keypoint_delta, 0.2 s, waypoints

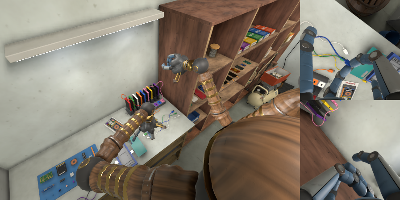R 102 551 835, -54 43 73, -25 -90 34, 0, tips 0 33 117, 23 0 178, 1 -8 151, -23 0 178. L -34 911 503, -1 100 0, 41 0 -91, 2, tips 0 12 163, 119 0 176, 0 -9 160, -117 0 177. Base. Camera 1020, -2 74 67, 100 3 0

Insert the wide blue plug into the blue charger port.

R500500500t500502505i500500500m499487489r500500500 L501479501495501504507501498t500486487i500500500m500519485r500500500 B500500500
